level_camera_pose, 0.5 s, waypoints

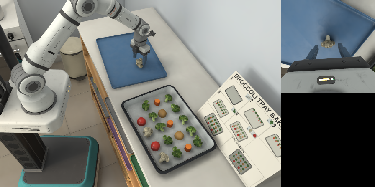R 30 973 1045, 0 100 1, 70 1 -71, 67. Base. Camera 1030, 3 78 63, 100 -4 0
R507743511500600501570501429067 B500500500

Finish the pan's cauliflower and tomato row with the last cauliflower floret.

R508750511500600501571500429067
